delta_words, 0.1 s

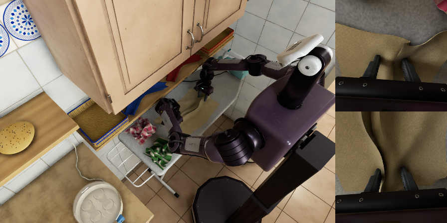R 216 1246 1009, -6 100 -6, -73 0 68, 41. L 23 1246 795, 6 100 6, -73 0 68, 46. Base. Camera 2140, -1 81 58, 100 2 0

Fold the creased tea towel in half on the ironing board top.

R down 4 tipaway 0 close 5 L left 1 down 3 near 1 tipaway 0 close 10 B500500500
